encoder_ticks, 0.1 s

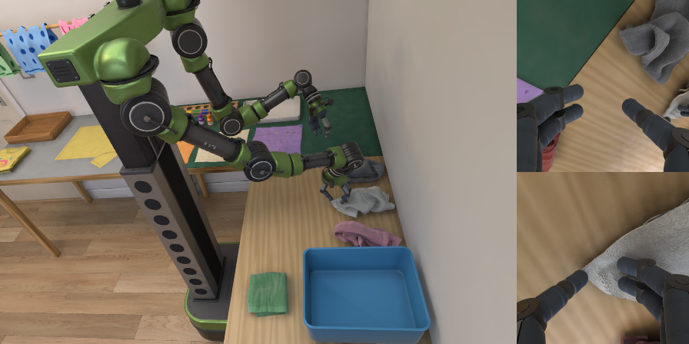R joints -23 34 43 21 -106 38, 557 15 33, 8 -2 -100, 97 -25 8, 30, tips 0 -24 145, 12 23 147, -12 23 146. L joints 21 4 107 48 -93 114, 516 275 163, 10 -14 -99, 56 -81 17, 40, tips 0 29 145, 12 -28 146, -12 -28 147. Torso joints 718. Base. Camera 508 -933 1062, -18 73 -66, 98 9 -17
1787,2440,2539,2289,846,2480,30,0,-24,145,12,23,147,-12,23,146,2286,2092,3260,2594,992,3346,40,0,29,145,12,-28,146,-12,-28,147,718,0,0,2048

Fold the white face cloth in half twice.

1795,2473,2462,2308,872,2474,30,0,-24,145,12,23,146,-12,23,146,2286,2092,3260,2594,992,3346,41,0,29,145,12,-29,147,-12,-29,147,718,0,0,2048
